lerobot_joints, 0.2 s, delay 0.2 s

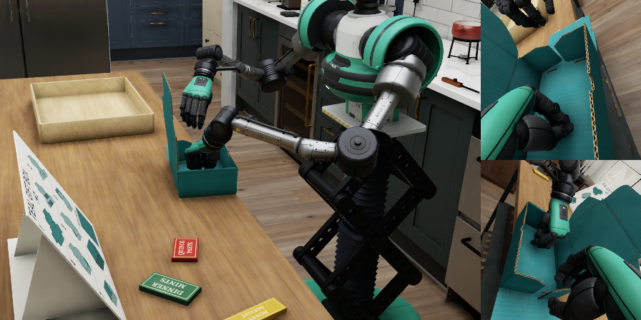R joints 23 42 -18 117 69 -71 -28, 461 -138 962, 15 12 -98, 47 87 18, 24, tips 16 29 123, 21 67 125, 4 68 125, -13 67 122, -27 69 109. L joints 47 29 -51 90 68 -67 -30, 493 35 866, -2 1 -100, -31 95 2, 0, tips 16 -48 123, 25 -48 124, 7 -50 124, -10 -43 57, -21 -41 52. Torso joints 294. Base. Camera 930 1478 1552, -32 -87 -39, -94 34 2
{"right_j1.pos": 23.4, "right_j2.pos": 41.8, "right_j3.pos": -17.6, "right_j4.pos": 116.9, "right_j5.pos": 68.5, "right_j6.pos": -71.2, "right_j7.pos": -27.9, "right_grip.pos": 25, "right_thumb_x.pos": 15.5, "right_thumb_y.pos": 28.6, "right_thumb_z.pos": 123.3, "right_index_x.pos": 20.6, "right_index_y.pos": 66.9, "right_index_z.pos": 124.7, "right_middle_x.pos": 4.0, "right_middle_y.pos": 68.1, "right_middle_z.pos": 124.6, "right_ring_x.pos": -12.8, "right_ring_y.pos": 67.4, "right_ring_z.pos": 121.8, "right_little_x.pos": -27.4, "right_little_y.pos": 69.1, "right_little_z.pos": 109.4, "left_j1.pos": 46.8, "left_j2.pos": 29.4, "left_j3.pos": -50.7, "left_j4.pos": 90.4, "left_j5.pos": 67.8, "left_j6.pos": -67.4, "left_j7.pos": -30.4, "left_grip.pos": 0, "left_thumb_x.pos": 15.7, "left_thumb_y.pos": -48.1, "left_thumb_z.pos": 122.8, "left_index_x.pos": 24.5, "left_index_y.pos": -47.5, "left_index_z.pos": 124.3, "left_middle_x.pos": 7.3, "left_middle_y.pos": -50.1, "left_middle_z.pos": 124.1, "left_ring_x.pos": -9.8, "left_ring_y.pos": -42.5, "left_ring_z.pos": 57.1, "left_little_x.pos": -21.3, "left_little_y.pos": -41.5, "left_little_z.pos": 51.8, "t1.pos": 293.6, "forward.pos": 0.0, "left.pos": 0.0, "turn_left.pos": 0.0}

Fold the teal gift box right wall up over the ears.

{"right_j1.pos": 9.6, "right_j2.pos": 44.8, "right_j3.pos": -11.4, "right_j4.pos": 122.0, "right_j5.pos": 59.7, "right_j6.pos": -54.8, "right_j7.pos": -34.4, "right_grip.pos": 19, "right_thumb_x.pos": 15.5, "right_thumb_y.pos": 33.1, "right_thumb_z.pos": 123.0, "right_index_x.pos": 20.6, "right_index_y.pos": 63.4, "right_index_z.pos": 124.3, "right_middle_x.pos": 4.0, "right_middle_y.pos": 65.0, "right_middle_z.pos": 124.4, "right_ring_x.pos": -12.8, "right_ring_y.pos": 67.0, "right_ring_z.pos": 121.8, "right_little_x.pos": -27.3, "right_little_y.pos": 68.6, "right_little_z.pos": 109.4, "left_j1.pos": 46.4, "left_j2.pos": 29.4, "left_j3.pos": -51.2, "left_j4.pos": 89.7, "left_j5.pos": 67.5, "left_j6.pos": -67.3, "left_j7.pos": -30.9, "left_grip.pos": 0, "left_thumb_x.pos": 18.3, "left_thumb_y.pos": -71.1, "left_thumb_z.pos": 110.9, "left_index_x.pos": 20.0, "left_index_y.pos": -37.2, "left_index_z.pos": 119.3, "left_middle_x.pos": 4.6, "left_middle_y.pos": -38.2, "left_middle_z.pos": 117.1, "left_ring_x.pos": -9.9, "left_ring_y.pos": -42.7, "left_ring_z.pos": 56.9, "left_little_x.pos": -20.9, "left_little_y.pos": -41.5, "left_little_z.pos": 51.7, "t1.pos": 293.2, "forward.pos": 0.0, "left.pos": 0.0, "turn_left.pos": 0.0}
